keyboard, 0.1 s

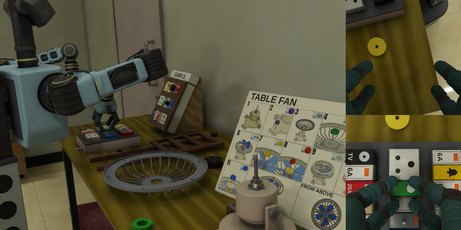R -297 404 1580, -16 92 37, 91 -1 41, 13, tips 19 -14 131, 19 14 131, -19 15 131, -19 -13 131. L -452 329 1754, 4 97 -26, -99 0 -16, 78, tips 19 47 131, 19 -47 131, -19 -47 131, -19 47 131. Base. Camera 481, -1 23 97, 100 6 0

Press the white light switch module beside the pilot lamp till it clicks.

R> a1 r7 w4
